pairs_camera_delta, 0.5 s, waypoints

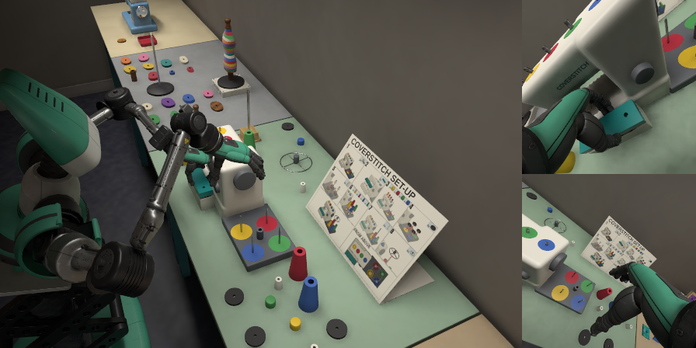R -65 6 1074, 1 78 63, 92 -26 30, 96, tips 15 -12 123, 21 106 124, 4 106 125, -13 107 122, -28 104 102. L -203 20 1434, 0 77 64, -90 28 -34, 43, tips 15 -15 124, 24 -72 125, 6 -73 125, -10 -43 56, -22 -42 51. Base. Camera 1008, 0 -77 -63

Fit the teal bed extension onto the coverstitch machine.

R: position x=+0 y=+0 z=+0 thumb thumb_x=+0 thumb_y=+0 thumb_z=+0 index index_x=+0 index_y=+0 index_z=+0 middle middle_x=+0 middle_y=+0 middle_z=+0 ring ring_x=+0 ring_y=+0 ring_z=+0 little little_x=+0 little_y=+0 little_z=+0 | L: position x=+0 y=+0 z=+0 grip=+7 thumb thumb_x=+0 thumb_y=+4 thumb_z=+0 index index_x=+0 index_y=-4 index_z=+0 middle middle_x=+0 middle_y=-4 middle_z=+0 ring ring_x=+0 ring_y=+0 ring_z=+0 little little_x=+0 little_y=+0 little_z=+0 | base forward=+0 left=+0 turn_left=+0.0
